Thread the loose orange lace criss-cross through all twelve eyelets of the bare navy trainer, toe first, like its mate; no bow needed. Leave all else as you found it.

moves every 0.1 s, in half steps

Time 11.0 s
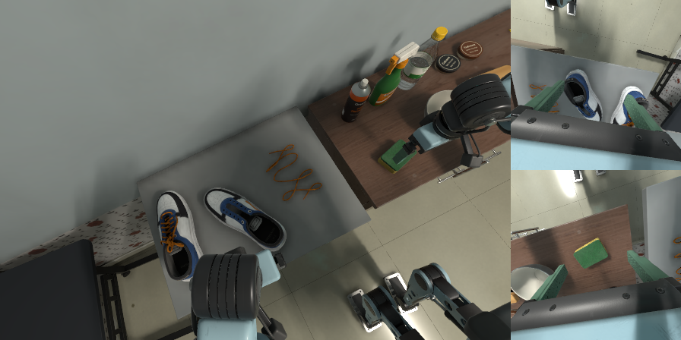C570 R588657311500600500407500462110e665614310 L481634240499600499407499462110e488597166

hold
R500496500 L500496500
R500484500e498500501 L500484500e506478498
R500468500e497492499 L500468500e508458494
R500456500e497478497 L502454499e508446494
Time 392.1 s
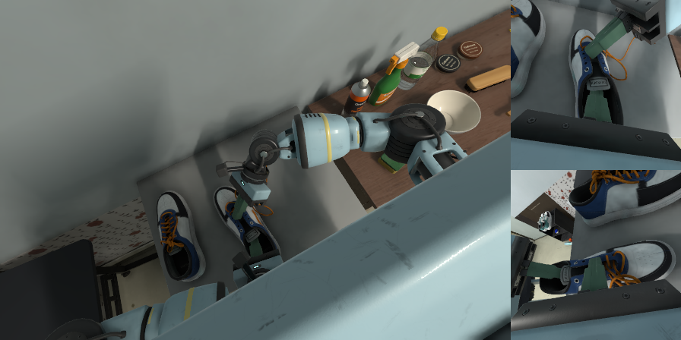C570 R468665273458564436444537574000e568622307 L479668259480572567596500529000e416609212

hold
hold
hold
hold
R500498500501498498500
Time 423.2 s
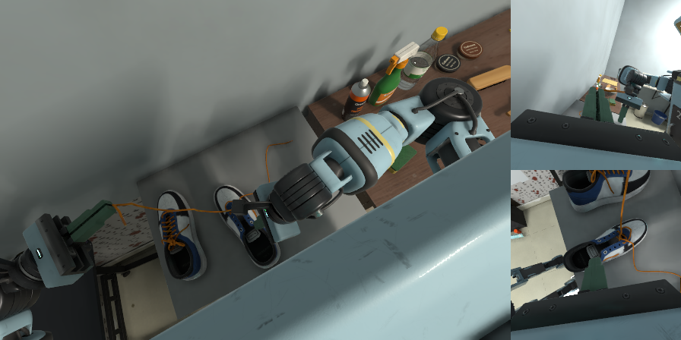C570 R484646265457590489471498596000e574608311 L426598271576496565565500424003e394612159

R487502495500536513500
R487502495502536514500
R487504495502536514500
R487504495500536513500
R488506496500536513500
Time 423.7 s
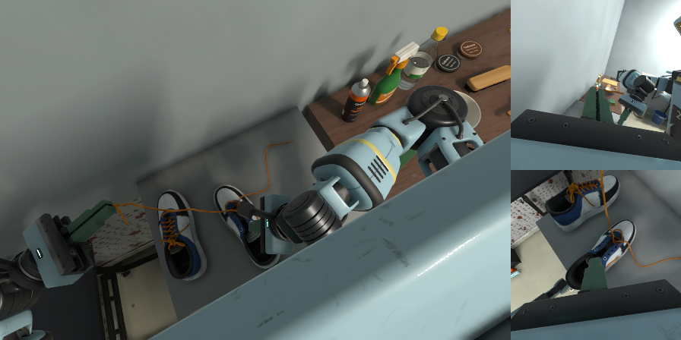C570 R481647264445583506505496600000e571612310 L426598271576496565565500424003e394612159

R488506496502536514500
R490510497502536514500
R491510495502536514500
R493512496500536513500e463524485
R493512496500536513500e461524484
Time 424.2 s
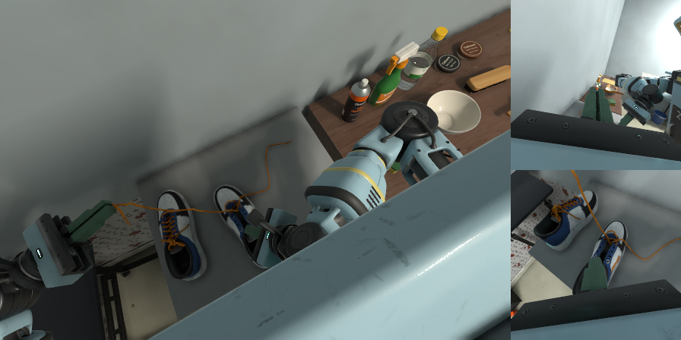C570 R478650264440576526538498593000e562619307 L426598271576496565565500424003e394612159

R495516497503536513500e460528482
R503530495502528510500
R512554490
R512556490
R507530495
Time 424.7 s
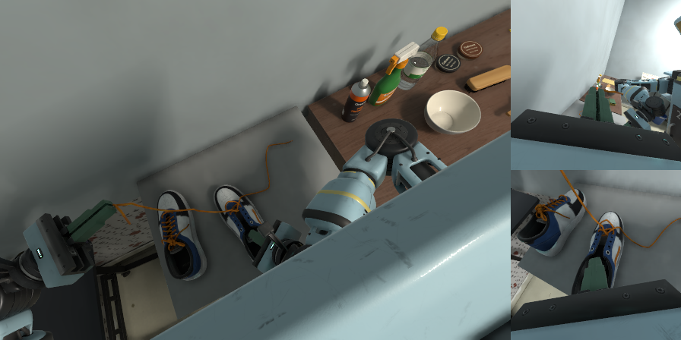C570 R480659262441572536552500585000e559628303 L426598271576496565565500424003e394612159

hold
R500500500
hold
hold
hold
